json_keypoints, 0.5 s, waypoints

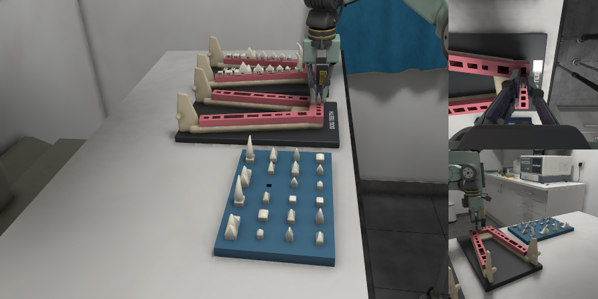R 543 -59 76, 0 0 -100, -100 4 0, 12. Camera 599 960 538, 16 -84 -52, -99 -15 -7
{"arm": {"points": [542.7, -58.3, 196.0, 558.7, -59.3, 76.0, 526.8, -57.9, 76.0]}}

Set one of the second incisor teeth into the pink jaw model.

{"arm": {"points": [542.6, -58.4, 195.3, 563.6, -59.5, 75.3, 521.5, -57.6, 75.3]}}
